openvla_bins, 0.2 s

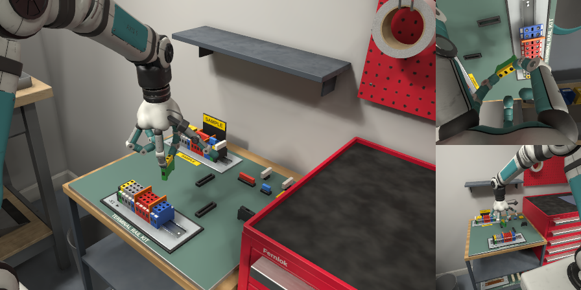R -127 26 943, 3 87 50, -96 -11 25, 103, tips 0 -125 122, 25 -8 148, 16 22 108, -16 22 108, -24 -9 148. Base. Camera 650, 3 -86 -50

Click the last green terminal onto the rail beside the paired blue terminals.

136 138 89 127 164 148 167 128 128 128 128 128 128 128 128 128 128 128 128 128 128 128 128 128 128
